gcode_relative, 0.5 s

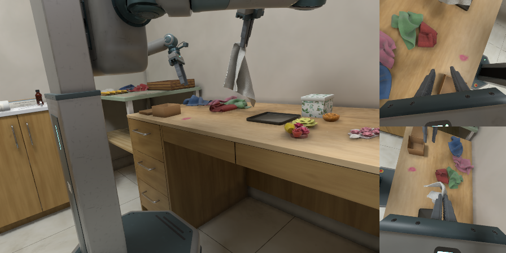R 608 -142 1066, 19 44 -88, 98 -5 19, 5. L 530 230 908, 1 -36 -93, -83 -53 19, 49. Base. Camera -282 -832 962, 60 77 -23, 77 -63 -9

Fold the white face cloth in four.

T1 G91 G1 X-68.0 Y31.2 Z24.2 A6.0 B1.2 C0.6 S4.9
T2 G91 G1 X-19.6 Y-7.3 Z1.8 A-6.4 B-5.0 C-9.9 S48.7
